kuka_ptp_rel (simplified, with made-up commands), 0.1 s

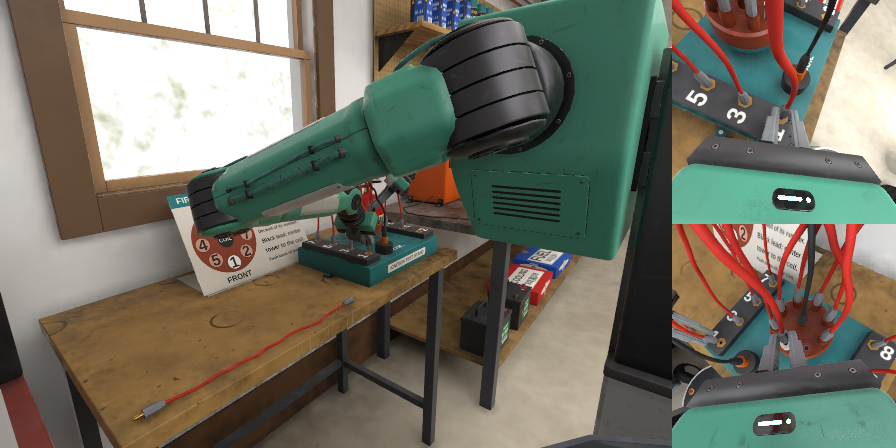R joints 86 69 -105 106 91 -29 -13, 625 -315 190, 49 48 -72, 71 -70 2, 15. L joints 68 17 -94 97 61 -38 13, 536 -153 123, 17 -68 -71, -96 -27 3, 14. Torso joints 774. Base. Camera -88 652 446, 66 -71 -26, -74 -67 -3

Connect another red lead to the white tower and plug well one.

R: PTP_REL {A1 -0.31, A2 -0.06, A3 -0.06, A4 -0.10, A5 -0.14, A6 0.31, A7 -0.04}
R: GRIP(0.0)
L: PTP_REL {A1 -0.30, A2 -0.10, A3 -0.08, A4 -0.28, A5 -0.20, A6 0.19, A7 -0.12}
L: GRIP(0.3)
